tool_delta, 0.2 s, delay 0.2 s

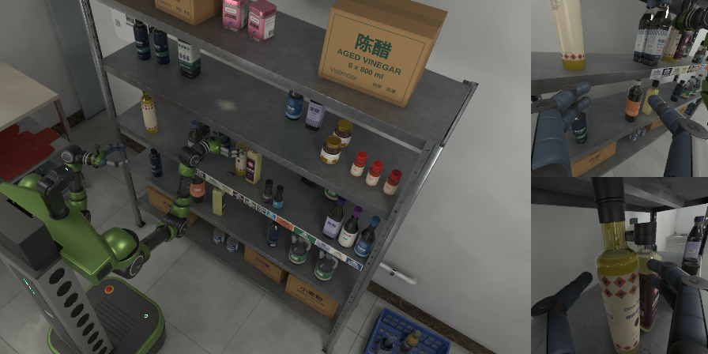R -14 1309 1369, 99 0 11, 11 1 -99, 76, tips 0 -47 145, 12 46 147, -12 46 147. L -569 1473 1426, 89 8 44, 44 0 -90, 80, tips 0 49 146, 12 -48 147, -12 -48 147. Base. Camera 2442, 6 74 67, 100 -8 0

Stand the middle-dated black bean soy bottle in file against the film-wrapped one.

R501506435500500500501t500500500i500501500m500501500 L453507542535501498502t500501500i500499500m500499500 B500500500
